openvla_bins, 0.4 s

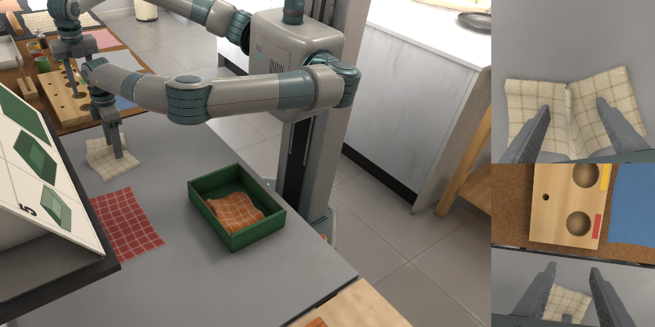R -532 -250 1253, -4 77 64, 84 -32 44, 50. L -416 -51 1201, -4 77 64, 55 55 -63, 70. Base. Camera 1549, 4 -77 -64

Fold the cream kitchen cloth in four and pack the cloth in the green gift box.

128 128 128 128 128 128 100 116 139 126 128 128 128 140 128 128 128
